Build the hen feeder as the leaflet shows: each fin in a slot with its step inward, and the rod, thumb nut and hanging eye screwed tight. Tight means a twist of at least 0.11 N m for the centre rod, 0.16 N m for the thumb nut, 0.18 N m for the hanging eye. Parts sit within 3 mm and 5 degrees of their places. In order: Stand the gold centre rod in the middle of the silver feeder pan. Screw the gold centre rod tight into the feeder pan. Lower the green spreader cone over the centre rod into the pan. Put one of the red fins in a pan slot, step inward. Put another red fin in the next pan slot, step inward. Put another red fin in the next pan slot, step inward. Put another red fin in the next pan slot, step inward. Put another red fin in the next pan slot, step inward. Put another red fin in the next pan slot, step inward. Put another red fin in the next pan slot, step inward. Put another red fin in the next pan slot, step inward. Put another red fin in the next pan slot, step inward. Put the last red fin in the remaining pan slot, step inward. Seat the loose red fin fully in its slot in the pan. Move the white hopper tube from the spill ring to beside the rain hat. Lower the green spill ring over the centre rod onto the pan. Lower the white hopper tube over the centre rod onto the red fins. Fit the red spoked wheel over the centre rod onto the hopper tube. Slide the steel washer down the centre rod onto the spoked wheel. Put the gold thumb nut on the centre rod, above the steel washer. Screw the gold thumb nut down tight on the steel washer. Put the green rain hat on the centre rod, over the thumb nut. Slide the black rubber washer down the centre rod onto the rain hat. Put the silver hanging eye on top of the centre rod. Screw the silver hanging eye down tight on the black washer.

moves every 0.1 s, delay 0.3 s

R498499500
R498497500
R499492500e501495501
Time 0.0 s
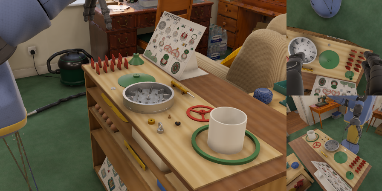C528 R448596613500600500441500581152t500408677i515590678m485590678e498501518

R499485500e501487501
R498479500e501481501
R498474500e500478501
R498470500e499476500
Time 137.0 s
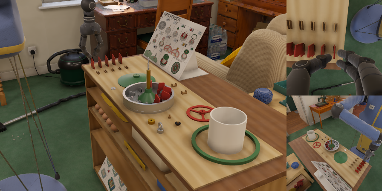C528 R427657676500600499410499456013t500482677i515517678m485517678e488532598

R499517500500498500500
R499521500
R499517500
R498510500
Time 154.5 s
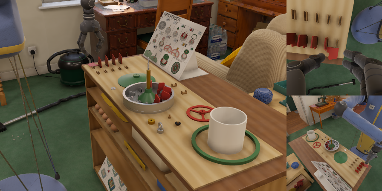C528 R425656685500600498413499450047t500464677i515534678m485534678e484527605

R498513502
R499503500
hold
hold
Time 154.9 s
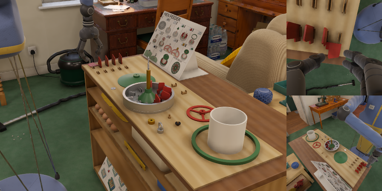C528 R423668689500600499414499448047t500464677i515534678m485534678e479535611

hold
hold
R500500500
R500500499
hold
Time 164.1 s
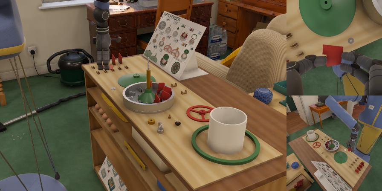C528 R453657622502600501498501400032t500471659i515526660m485525660e506511552

R526497443500475499500e498491430
R525497443499475499500e495493428
R526498444499475499500e492495424
R527497445500475499500e487494424
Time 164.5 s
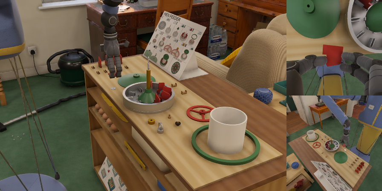C528 R464657598502600502534501406032t500471659i515526660m485525660e509506524

R530497446500476499500e482494426
R531498447499476499500e480496430
R529499453499478499500e479499438
R525500460499481499500e481502450
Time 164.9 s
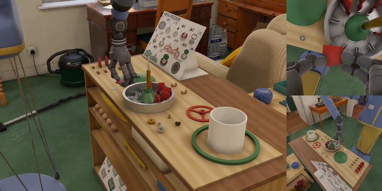C528 R475656574502600503565501424032t500471659i515526660m485525660e505503493

R517505472499486500500e486512461
R511506484500492500500e490519471
R503505494499497499500e496515484
R500501498499499499500e498508492
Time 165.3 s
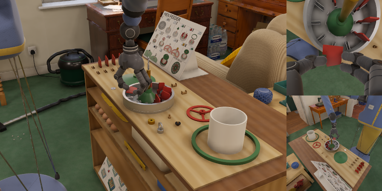C528 R487656553501600503586501449032t500471659i515526660m485525660e496502467

Re499503496
hold
hold
hold
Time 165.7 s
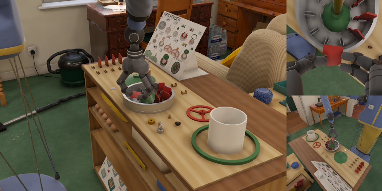C528 R490658548501600503590500456032t500471659i515526660m485525660e494507460

R499499502
R499498502
hold
hold
hold
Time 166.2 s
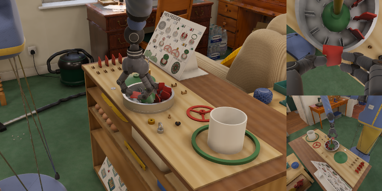C528 R490659548501600503590500456032t500471659i515526660m485525660e494508460

R498506500501500500500e498513492
R498514500e497526486
R498518499501500499500e496533484
R498516499501500499500e496528487
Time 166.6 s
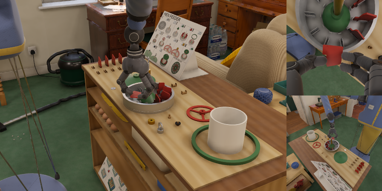C528 R490658549501600503590500456032t500471659i515526660m485525660e494507460

R498509500e496519489
R499502501e497509493
Re498503496
hold
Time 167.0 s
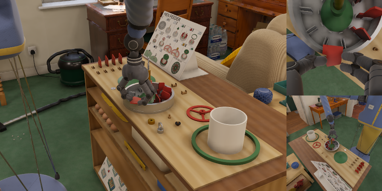C528 R490666548501600504590501456032t500471659i515526660m485525660e493518456

hold
R499500500
R499501500e497510493
R499502501e497513493
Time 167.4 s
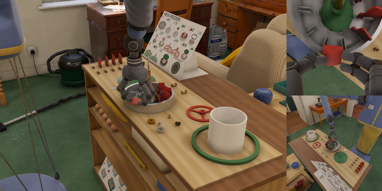C528 R490666548502600504590500456032t500471659i515526660m485525660e493520455

R498502500e496513492
R498502501e497512494
R499501501e497510494
R499498500t500504498i500497499m500497499e499501498
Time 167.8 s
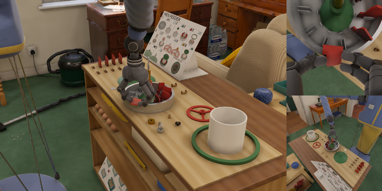C528 R490667548502600504590500456032t500471659i515526660m485525660e492523454

hold
hold
hold
hold
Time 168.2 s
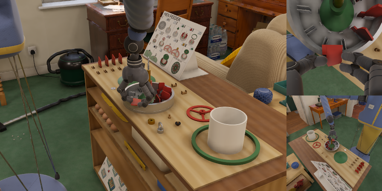C528 R490668548502600504590500456031t500472658i515526660m485524659e492525453

hold
R499499501t500503499e498505496
Rt500501500i500499500m500499500e496508494
Rt500499500i500501500m500501500
Rt500498500i500502500m500502500
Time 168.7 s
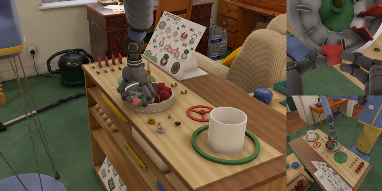C528 R490667548502600504590500456031t500472658i515526660m485524660e492525453

Rt500496500i500504500m500504500
R499498501t500492500i500508501m500509500
R499492501t500494500i500507500e496506492
R499485501m500506500
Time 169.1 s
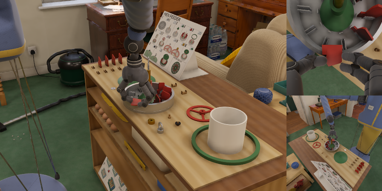C528 R490667548502600505590500456033t500471659i515527660m485525660e491527452

R498482500
R498481500
R499479500
R499481500
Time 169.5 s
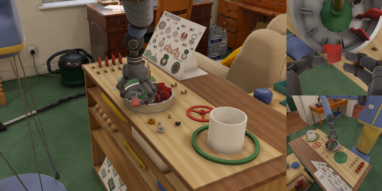C528 R490664548502600504590500456047t500464658i515534660m485533660e490527450

R498489501500500500500
hold
hold
hold
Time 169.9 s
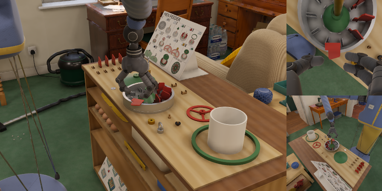C528 R490656548502600505590500456048t500464659i515535660m485534660e489524448

R498494497501512502500
R497490493502524504500e489499484
R495487490503532505500e485497479
R494487489503536505500
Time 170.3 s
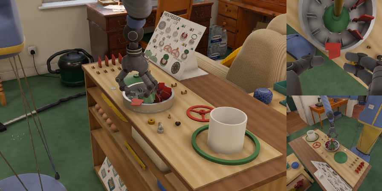C528 R490656548502600505589501455048t500464659i515535660m485534660e489524448

R494486489504538505500
R494487489505538505500
R495487489506537504500
R494487489506537503500
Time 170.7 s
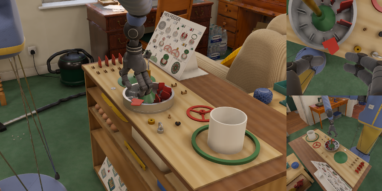C528 R488651544498600509557509419048t500464659i515535660m485534660e483523440

R494486489506537502500e468504467
R494486490507537501500e467503468
R494488491506532500500
R494491493505526500500
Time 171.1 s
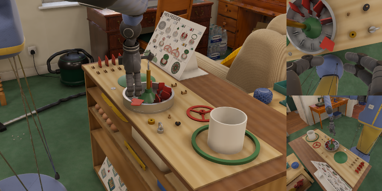C528 R486646540501598518506518402048t500464659i515535660m485534660e472526426

R497494497503515500500
R499497499501505500500
hold
R499499501
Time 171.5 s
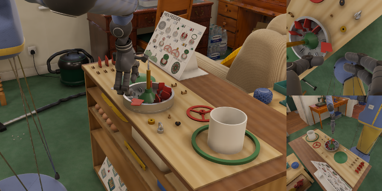C528 R484642536509597524464526410048t500464659i515535660m485534660e460527415

Ri500500501m500501501
Rt500494507i500506507m500507507
Rt500482515i500524516m500524516
Rt500459519i500543518m500543518
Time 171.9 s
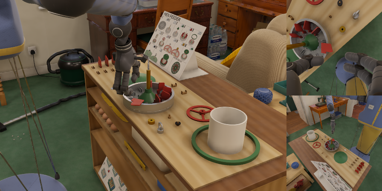C528 R485642536510597524463526411048t500464659i515535660m485534660e459527414

Rt500452511i500546510m500546510
Rt500466502m500530502
Rt500484497i500513498m500513498
hold
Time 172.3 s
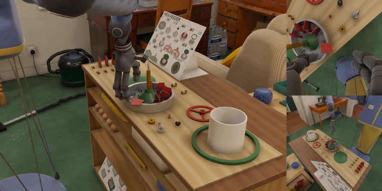C528 R485642536510597524463526411113t500433678i515569679m485569679e459527414

Rt500498500
Rt500504500i500496500m500496500
Rt500512500i500488500m500487500
Ri500488500
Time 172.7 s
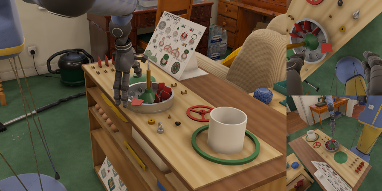C528 R485642536510597524463526411152t500409677i515590678m485590678e459527414

Rt500510500i500489500m500489500
Rt500507500i500489500m500489500
Rt500506500i500489500m500488500
Rt500506499i500489500m500488500
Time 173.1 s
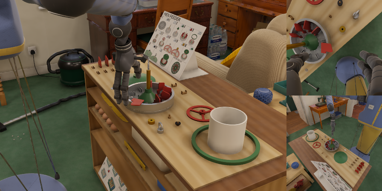C528 R485642536510597524463526411136t500420677i515578678m485577678e459527414

Rt500507499i500489500m500488500
Rt500508500i500489500m500488500
Rt500508500i500489500m500488500
Rt500509500i500488500m500488500
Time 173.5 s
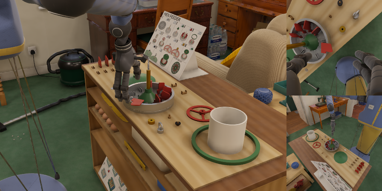C528 R485642536510597524463526411113t500428677i515565678m485563678e459527414

Rt500509500i500488500m500488500
Rt500509500i500488500m500488500
Rt500509500i500488500m500488500
Rt500509500i500488500m500488500
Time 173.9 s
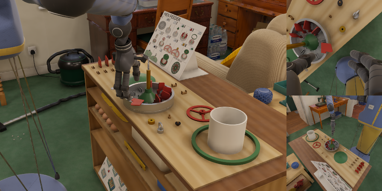C528 R485642536510597524463526411089t500439677i515551678m485549678e459527414

Rt500511500i500488500m500488500
Rt500512500i500487500m500488500
Rt500512500i500487500m500488500
Rt500512500i500489500m500495500
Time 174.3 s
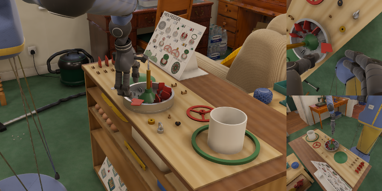C528 R485642536510597524463526411063t500450677i515536678m485534678e459527414

Rt500512500i500494500m500494500
Rt500512500i500496500
Rt500512500
Rt500502499i500497499m500496499
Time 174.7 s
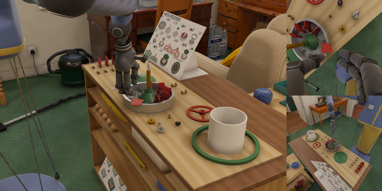C528 R485642536510597524463526411035t500465677i515522678m485523678e459527414

Rt500503500i500500499m500499500
R498499500501500500500t500502499i500499499m500499499
R498502499505500498500t500506499i500497499m500498499
R497506498510500496500t500501500i500501500m500501500
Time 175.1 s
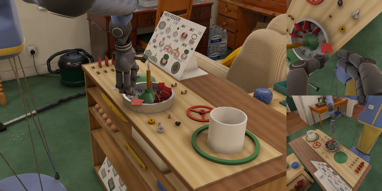C528 R485642536510597524463526411021t500475676i515519678m485519678e459527414

R496508496515500494500t500502500i500499500m500499500
R496508496517501493500t500500501i500502501m500502501
R496509496518501492500
R497510496518500492500
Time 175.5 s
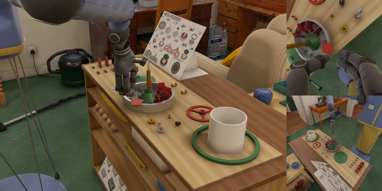C528 R484644536513594533464535413017t500479676i515518677m485518677e453529409

R498510496518500493500
R498510496519500493500e463498483
R498510497519500492500e476496490
R498512496518500492500e489495495
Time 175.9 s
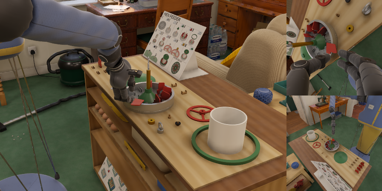C528 R484648535522582554469558425018t500479677i515519678m485519678e432534397

R498514498517501493500e503499501
R499515499516501493500e515502506
R500517503514500494500
R500518506511500495500
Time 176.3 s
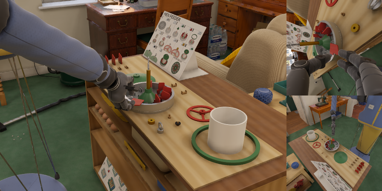C528 R484653534529564571475577441018t500479677i515519678m485519678e423533393

R502519509
R502517510503501499500
R501510508501501499500
hold
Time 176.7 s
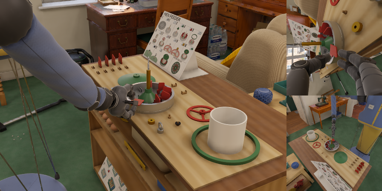C528 R484661535533548581481588455018t500479677i515519678m485519678e432535397

hold
hold
R500501505
R503503510e507508506
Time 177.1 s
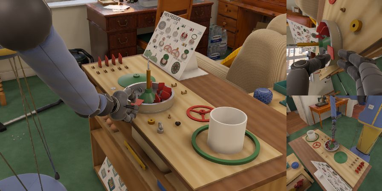C528 R485664538534547581482588457018t500479677i515519678m485519678e439539401

R504504513
R503504513
R503503514
R502502512
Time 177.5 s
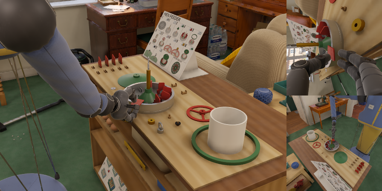C528 R486665540534547581482588457018t500479677i515519678m485519678e440540402

R501501508
hold
hold
hold
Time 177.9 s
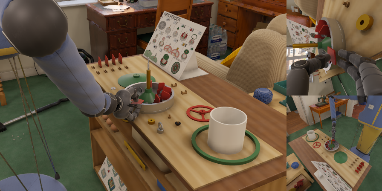C528 R488667545534547581482588457018t500479677i515519678m485519678e445544405

hold
Rt500505500i500496500m500495500
Ri500495500
R499497500t500505500i500495500m500494500
R499496500t500505500i500495500m500494500
R499496500t500505500i500495500m500494500
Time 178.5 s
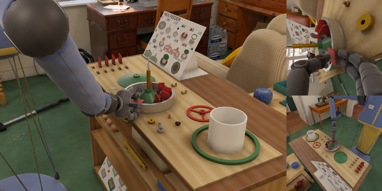C528 R488667545534547581482588457016t500480677i515519678m485519678e445544405

R498496500t500505500i500495500m500494500
R498495500t500500499i500494500m500499500
R499495501t500504498i500498499m500497499
R499496501t500509496i500496497m500494497
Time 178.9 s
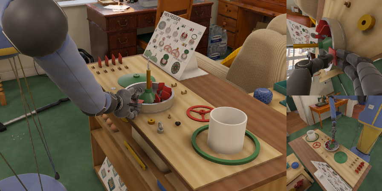C528 R488667545534547581482588457004t500486677i515513678m485512679e445544405

R499496501t500513495i500494497m500491496
R499495500t500513495i500493497
R499495500i500492497
R499495501m500491496
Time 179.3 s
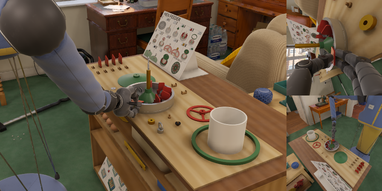C528 R488665545534547581482588457002t500486677i515510678m485510679e444543404

R499495501i500491496
hold
hold
hold
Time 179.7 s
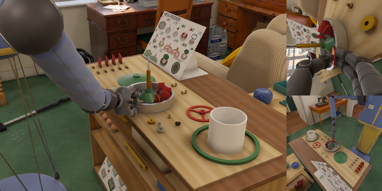C528 R488664545534547581482588457000t500488676i515511678m485509678e443542404

R499488501
R499477501
R499472500498502501500
R499474502496504502500
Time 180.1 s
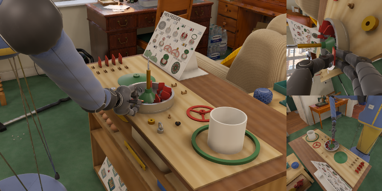C528 R488663545534547581482588457000t500488677i515510678m485509678e443542403

R502479505491511505500
R503485507487516507500
R504490508485518509500
R504493507485519510500
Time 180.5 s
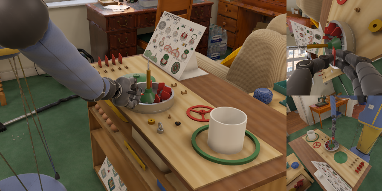C528 R488654545536550579479587455000t500488677i515510678m485509678e437537400

R504494507486518510500
R503495507487517510500
R503497506489516510500
R504497506491515510500e546498534
